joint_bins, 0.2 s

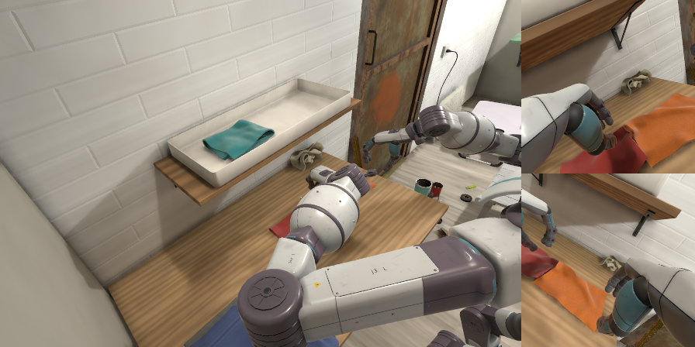R joints 71 43 -43 133 37 -83 50, 631 -67 128, 10 17 -98, 95 28 15, 55, tips 21 20 153, 30 96 155, 6 96 155. L joints 103 69 -85 137 27 -65 84, 645 205 116, 25 -13 -96, -97 -2 -25, 20, tips 21 -38 153, 30 -78 154, 6 -78 154. Torso joints 374. Base. Camera 48 755 844, 70 -36 -61, -53 -84 -11

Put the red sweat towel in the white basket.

130 130 126 123 138 139 109 120 128 128 128 128 129 128 128 129 128 129 131 127 124 136 145 109 52 129 130 128 128 126 128 128 127 128 128 128 128 128
